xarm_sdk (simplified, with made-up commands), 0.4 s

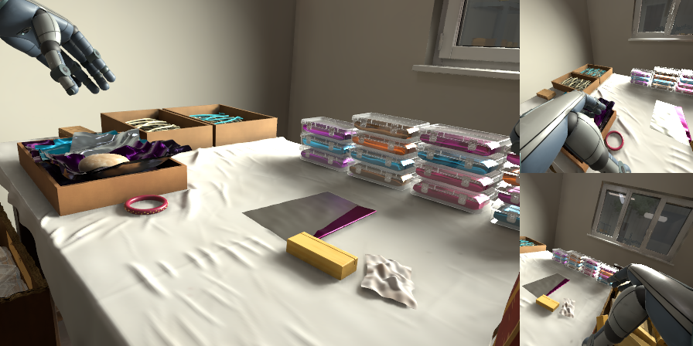R 502 -286 989, 32 38 -87, 95 -10 31, 93, tips 15 -10 122, 21 103 119, 4 105 123, -13 105 119, -28 101 98. L 528 246 939, 33 -47 -82, -81 -59 1, 93, tips 15 10 122, 21 -103 119, 4 -105 123, -13 -106 119, -28 -102 98. Camera 236 -291 1001, 75 58 -31, 63 -78 4
right.set_servo_cartesian([502.1, -286.0, 989.2, 160.4, -23.0, 91.8])
right.set_gripper_position(850)
right.move_thumb(14.8, -9.7, 122.0)
right.move_index(21.3, 103.4, 119.1)
right.move_middle(3.9, 105.1, 122.9)
right.move_ring(-12.6, 105.3, 119.5)
right.move_little(-28.4, 101.5, 98.4)
left.set_servo_cartesian([528.4, 246.3, 939.2, 179.1, -34.9, -53.6])
left.set_gripper_position(850)
left.move_thumb(15.0, 9.7, 122.0)
left.move_index(21.3, -103.4, 119.1)
left.move_middle(4.0, -104.9, 122.9)
left.move_ring(-12.6, -105.6, 119.4)
left.move_little(-28.3, -101.5, 98.4)

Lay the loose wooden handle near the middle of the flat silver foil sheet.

right.set_servo_cartesian([502.2, -286.1, 990.1, 160.4, -23.0, 91.8])
left.set_servo_cartesian([528.4, 246.2, 934.4, 179.1, -34.9, -53.6])
